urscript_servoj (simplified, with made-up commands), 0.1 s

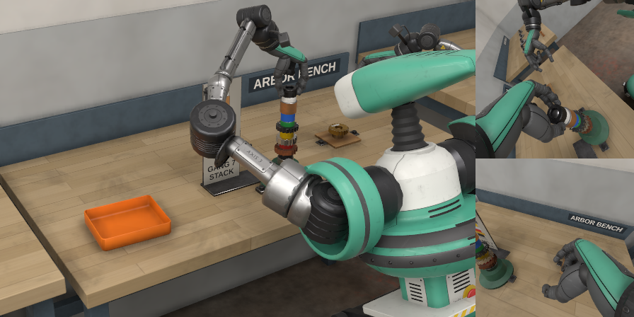R joints 122 81 -70 116 -79 69 -132, 540 -235 223, 0 50 -87, 100 1 0, 32, tips 15 15 124, 15 79 125, 6 44 74, -10 40 66, -22 39 60. L joints 131 26 -74 76 122 -86 -33, 549 -3 270, 1 0 -100, 4 100 0, 31, tips 15 -22 124, 24 -67 125, 6 -68 125, -10 -40 60, -21 -40 55. Torso joints 73. Base. Camera -769 1017 957, 74 -49 -47, -54 -84 2
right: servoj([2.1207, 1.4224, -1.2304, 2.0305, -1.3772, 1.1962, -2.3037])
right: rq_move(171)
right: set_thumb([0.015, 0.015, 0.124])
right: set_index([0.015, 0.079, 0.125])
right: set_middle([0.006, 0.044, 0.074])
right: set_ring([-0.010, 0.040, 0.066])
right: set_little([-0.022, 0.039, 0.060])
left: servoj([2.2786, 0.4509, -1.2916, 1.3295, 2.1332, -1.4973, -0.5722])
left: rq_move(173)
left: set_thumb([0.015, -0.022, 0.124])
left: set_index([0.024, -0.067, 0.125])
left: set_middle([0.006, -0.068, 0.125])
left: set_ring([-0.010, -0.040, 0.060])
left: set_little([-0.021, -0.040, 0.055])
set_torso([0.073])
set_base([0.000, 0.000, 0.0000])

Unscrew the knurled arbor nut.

right: servoj([2.1207, 1.4225, -1.2308, 2.0319, -1.3784, 1.1972, -2.3021])
right: rq_move(170)
right: set_index([0.015, 0.080, 0.125])
right: set_middle([0.007, 0.044, 0.074])
right: set_ring([-0.010, 0.041, 0.066])
right: set_little([-0.021, 0.039, 0.060])
left: servoj([2.3805, 0.5671, -1.3875, 1.5719, 1.9260, -1.3130, 0.0245])
left: rq_move(214)
left: set_thumb([0.018, -0.043, 0.119])
left: set_index([0.023, -0.057, 0.122])
left: set_middle([0.006, -0.058, 0.121])
left: set_ring([-0.010, -0.041, 0.058])
left: set_little([-0.021, -0.039, 0.054])
